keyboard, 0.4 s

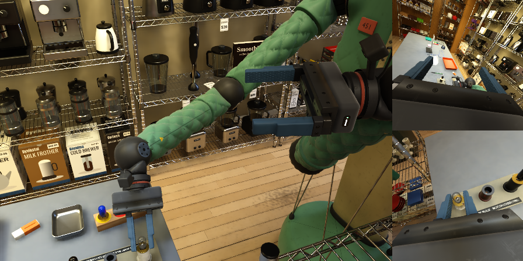R -118 606 472, 16 62 -77, -98 0 -21, 27. L 87 215 416, -100 7 4, 3 -16 99, 110. Camera 661, 0 54 84, 100 0 0

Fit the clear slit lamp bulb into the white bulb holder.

R> a1 s1 z17 L> a1 f1
